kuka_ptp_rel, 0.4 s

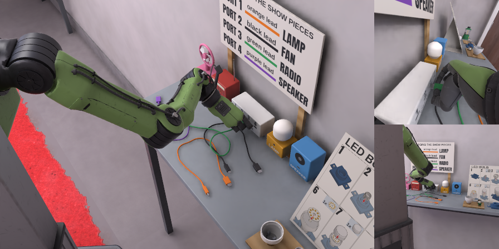R joints -1 43 71 -90 149, 311 -632 27, 21 -41 -89, -84 -54 5, 4, tips 16 33 106, 20 59 109, 6 45 62, -10 44 55. Torso joints 846. Base. Camera -675 -532 1127, 67 6 -74, -1 -100 -8

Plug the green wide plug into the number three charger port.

PTP_REL {A1 -2.05, A2 -0.73, A3 3.89, A4 -4.29, A5 5.96}
GRIP(0.0)
SET_thumb({thumb_x -0.8, thumb_y -8.0, thumb_z 5.2})
SET_index({index_x -1.3, index_y 7.8, index_z 5.3})
